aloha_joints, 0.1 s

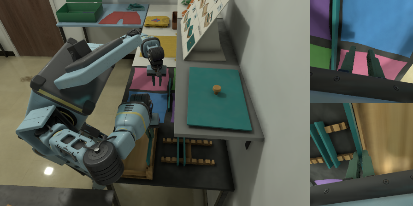R joints 144 33 -101 122 95 -82 -5, 440 -110 117, 17 -3 -99, -98 -6 -17, 7. L joints 123 66 -81 127 -85 98 -26, 416 293 99, 0 1 -100, -100 -5 0, 26. Torso joints 308. Base. Camera 563 -700 910, -12 71 -70, 99 14 -3
[2.146, 1.150, -1.405, 2.212, -1.483, 1.708, -0.455, 0.23, 2.518, 0.569, -1.766, 2.134, 1.662, -1.436, -0.087, 0.06, 0.308, 0.000, 0.000, 0.000]

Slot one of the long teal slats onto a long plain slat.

[2.145, 1.150, -1.405, 2.212, -1.483, 1.708, -0.455, 0.23, 2.518, 0.570, -1.771, 2.134, 1.653, -1.437, -0.088, 0.00, 0.308, 0.000, 0.000, 0.000]
